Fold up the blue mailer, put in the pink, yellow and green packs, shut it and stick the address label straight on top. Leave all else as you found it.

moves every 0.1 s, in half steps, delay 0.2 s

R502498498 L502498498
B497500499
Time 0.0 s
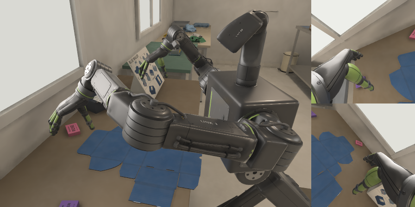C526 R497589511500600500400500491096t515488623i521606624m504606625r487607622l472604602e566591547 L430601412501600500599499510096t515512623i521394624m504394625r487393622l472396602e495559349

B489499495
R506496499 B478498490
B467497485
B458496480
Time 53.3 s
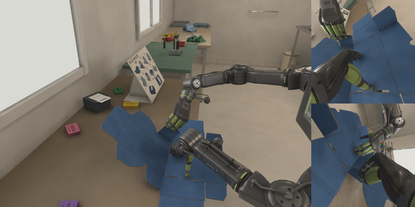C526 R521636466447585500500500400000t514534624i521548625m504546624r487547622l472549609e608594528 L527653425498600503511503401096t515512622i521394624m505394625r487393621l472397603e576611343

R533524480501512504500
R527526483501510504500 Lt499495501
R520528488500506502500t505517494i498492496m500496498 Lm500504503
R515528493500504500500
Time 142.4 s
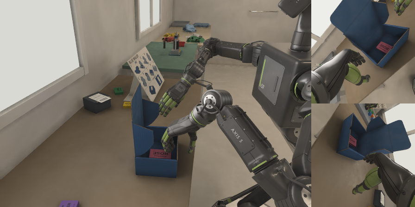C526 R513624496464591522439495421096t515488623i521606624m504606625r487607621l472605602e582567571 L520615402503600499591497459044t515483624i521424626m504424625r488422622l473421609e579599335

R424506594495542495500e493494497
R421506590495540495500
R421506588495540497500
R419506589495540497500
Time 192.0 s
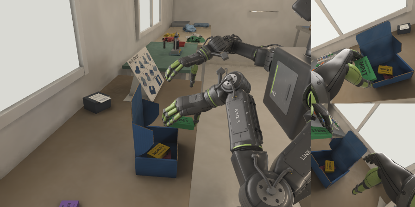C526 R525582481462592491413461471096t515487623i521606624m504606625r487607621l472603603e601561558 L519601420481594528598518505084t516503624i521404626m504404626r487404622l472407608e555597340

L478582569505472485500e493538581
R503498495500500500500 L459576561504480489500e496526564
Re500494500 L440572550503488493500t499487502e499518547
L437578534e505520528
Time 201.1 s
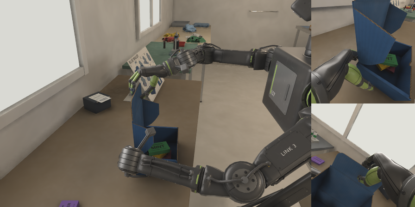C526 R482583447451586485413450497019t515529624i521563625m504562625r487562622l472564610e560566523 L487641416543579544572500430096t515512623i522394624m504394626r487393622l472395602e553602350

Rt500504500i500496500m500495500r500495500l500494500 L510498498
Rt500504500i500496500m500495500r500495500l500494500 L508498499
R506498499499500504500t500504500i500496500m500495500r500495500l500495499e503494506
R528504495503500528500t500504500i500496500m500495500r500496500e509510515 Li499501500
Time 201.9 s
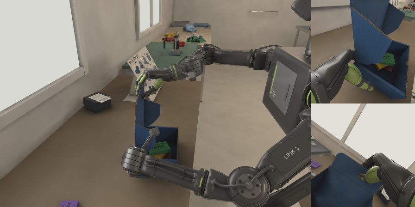C526 R489583445426566489434425495004t515536625i521558626m504551625r487551622l472553609e563573526 L489641416543579544572500430096t515512623i520394624m504394626r487393622l472395602e554603348

R551548490509504559500t502520492i499486495m501494497l502498499e513578483
R541556490508506555500r500499499e512576475 Li501501500
R529562492508506553500t501516494m501493497r501495498e509568470
R517562495507506550500t501514494m500491496e505558464 Li501502501
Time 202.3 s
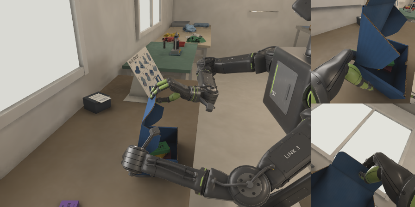C526 R499589444406532494468406490000t516541622i520556625m504552625r487551622l472553609e566588524 L489641416543579544572500430096t515512623i520394624m504394626r487393622l472395602e554602348

R506558497506506544500e503550461
R497548496502506534500l499501501e501540461 Li501503501
R495538497500504522500 Li501504501
R498526498500504512500i500491496m501493496r501496498 Li501505501
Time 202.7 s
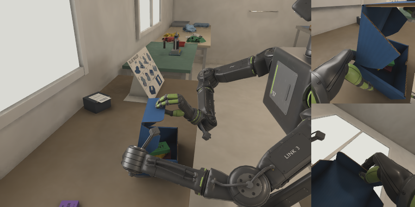C526 R501600443400495499505401486000t515540623i520554624m504552625r487550622l473552609e566599516 L489641416543579544572500430096t515512623i521395624m504394626r487393622l472395602e554602348

R500514498501502504500 Li501507502
R500508500t502517493i500493497l501499500 Li501508502
Li500509503
Li500510503
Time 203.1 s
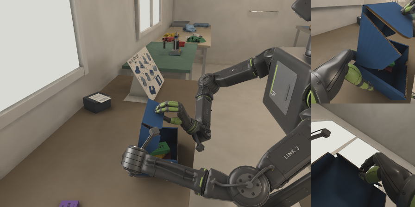C526 R501602443401489500511402486000t516539623i521553624m504552625r487550622l472552609e566601514 L489641416543579544572500430096t515512623i521397625m504394626r487393622l472395602e554602348

Li500509502
Li501507501
hold
Li500507501
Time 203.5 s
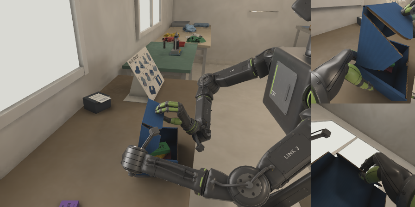C526 R501602443401489500511402486000t516539623i521553624m504553625r487550622l473552609e566601514 L489640416543579544572500431096t515512623i521400626m504394626r487393622l472395602e554602348

Li500509502
hold
Li500510502
Rt501517493r501495497l500499500 Li500509502
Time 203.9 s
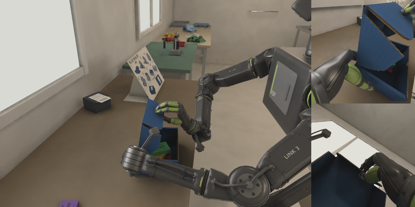C526 R501602443401489500511402486000t516539623i521554624m505553625r487550622l473551609e566601514 L489641416543579544572500431096t515512623i521401626m504394626r487393622l472395602e554602348

hold
hold
Li500506501
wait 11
Li501505501
hold
Rm500492496r501494497
hold
hold
hold
Li500505501
hold
hold
hold
hold
L504500501500500500500
R498500502499502494500t501512496i499495498m500494498r501495498
R496484503498500478500t500503499i500498499m500498499r500499499 Li500505501
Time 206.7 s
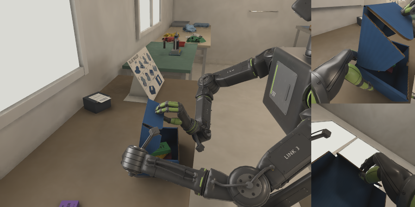C526 R501602443401489500511402485000t516539623i521553624m504552625r487549622l473551609e566601514 L489640416543579544572500431096t515512623i521402626m504394626r487393622l472395602e554603348

R496468503497498464500t500499500i500501500m500501500r500501500l500501500
R498458502496496458500t500497500i500504500m500504500r500504500l500504500e496460535 L506498499
R498452500496496456500t500495500i500506500m500507500l500506500e493456530
R504448497496496456500t500482500i500515500m500519500r499526501l500520500e494458523
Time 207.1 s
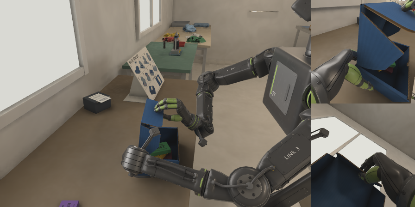C526 R500598443400506499494401487002t516537624i521555624m504553625r487550622l473551609e566596519 L489641416543579545572500431096t515512623i521403626m504394626r487393622l472395602e554603348

R513442495496498456500t500474500i500530500m500528500r499529500l499527501e491456518
R521438494496498456500t500479500i500523501r500522500l500526500e488454510
R515436491496498456500r502510499e480442500 L502498502i500501500
R481426483504500455500r502506499l501507499 Li499500500
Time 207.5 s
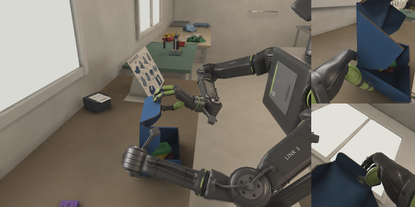C526 R502588442408538496462408490046t515517624i521578625m503577625r486577622l472576611e564586523 L489641416543579544572500431096t515512623i521406627m504394626r487393622l472395602e554603348

R447422476511502451500l500503499
R426436465513500449500 Li500499500
R420462462513500451500 Li501492498
R424502462511502453500 Li501490497
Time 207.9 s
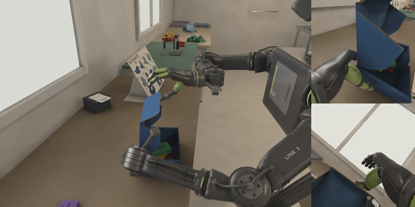C526 R496574438427568498433427488060t515510624i521584625m503584625r488585621l473586609e557569516 L489641416543579544572500431096t515512623i520406627m504394626r487393622l472395602e554603348

R440536461509502460500e476478429 Li501491498
R480552459506500477500e486502450
R517554462502500489500e491516465
R543552478498502488500 Le496494501
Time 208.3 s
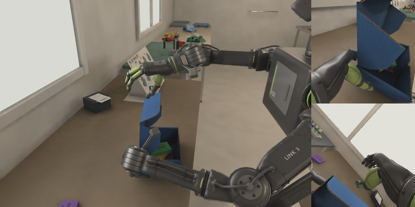C526 R482577429452588505413454483060t515510624i521584625m503584625r488585621l472587609e552563502 L489641416543579544572500431096t515512623i521395624m504394626r487393622l472395602e554603348

R553548492498502478500
R557544497496500466500
R557554497496500460500t500498501
R554550496497500462500
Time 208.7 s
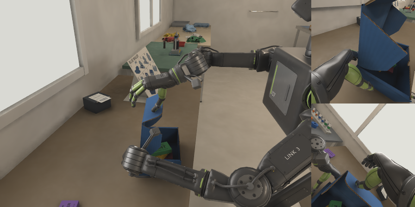C526 R492588425464593504408465484059t515511624i521584625m503584625r488585621l472587609e551567500 L489640416543579544572500430096t515512623i521394624m504394626r487393622l472395602e554602347

R554548494496500468500
R550552497497500474500
R538552499498500480500t500498500
R518550501
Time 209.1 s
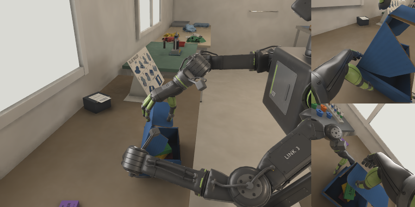C526 R504599423490599501402490485061t515509625i521585625m503584625r488585621l472587609e552572500 L489641416543579544572500430096t515512623i521394624m504394626r487393622l472395602e554602347

R500548502r500495500l500495500
R489546504t500508500i500495500m501498500r500494500
R481544506500500500500t500510500l500496500
R479544506
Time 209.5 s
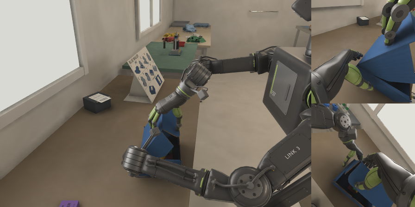C526 R507610423496600500401497485066t515504624i521587625m504584625r488582621l472584609e553578500 L489641416543579544572500431096t515512623i521394624m504394626r487393622l472395602e554602348

R483546505500500502500m500499500
R488546502501500508500
R494544503501500516500t500507499i500496500m500498500r500498500l500498500e507522507
R507538503502500524500i500496500
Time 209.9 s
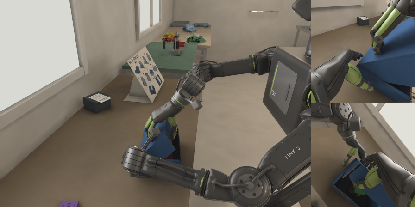C526 R503619423496600500401496485059t515509624i521584625m504583625r488579621l472582609e554583500 L489641416543579544572500431096t515512623i521394624m504394626r487393622l472395602e554602348

R513532502502500524500t500506500
R509522502503500514500t500504500i500497500
R505514503t500502500i500498500m500498500
Rm500498500
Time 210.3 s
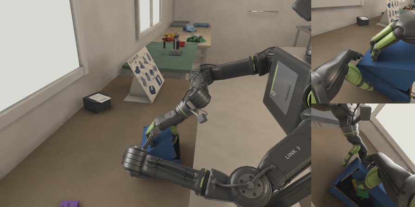C526 R504625423479598501403480485058t515510624i521584625m504583625r488578621l472580609e555587501 L490641416543579544572500431096t515512623i521394624m504394626r487393622l472395602e554602348

Rt499501500
Ri501498501m500499501
hold
hold
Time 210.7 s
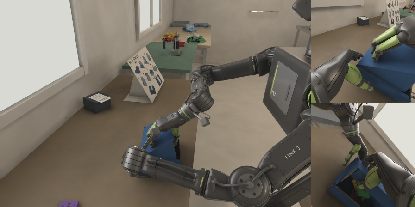C526 R504625423478598502404478484061t515508624i521584625m504583625r488577621l472580609e555587501 L489641416543579544572500431096t515512623i521394624m504394626r487393622l472395602e554602348

R498508502t499503500i500498500
hold
Rt499503500
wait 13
R528506509496500489500t500501500i500499500m500499500
R552508515492500481500t501500500i500499500m500499500
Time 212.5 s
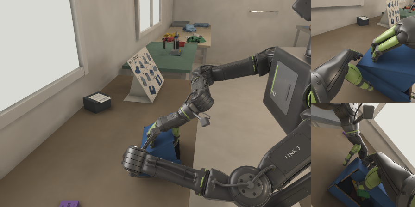C526 R504625423478598502404479484063t515507624i521585625m504584625r488577621l472580609e555587501 L490641416543579544572500431096t515512623i521394624m504394626r487393622l472395602e554602348

R543512512497498474500t500498500i500501500m500500499r500502500l500502500
R522518506502500467500t500499500i500501500m500499500r500502500l500503500 L502496500
R508524500504500469500m500497500e493492485 L491498494
R504530501505500473500t499505501i500496501m500499501r500501500l500505500 L477498484
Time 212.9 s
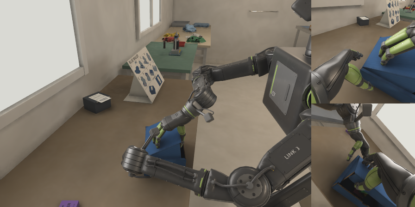C526 R511626424490599498402490484073t516502624i521590625m504591625r487582621l472581609e556588504 L489641416543579544572500431096t515512623i521394624m504394626r487393622l472395602e554602348

R502536502504500477500t498513501i500492501m501496501 L473500456
R500538502503500481500t499524500i501486501m501492501 L477500431
R500534502t500537497i500479500m501488501 L488500447
R502530502t500543496i500476500m501485501 L496498480
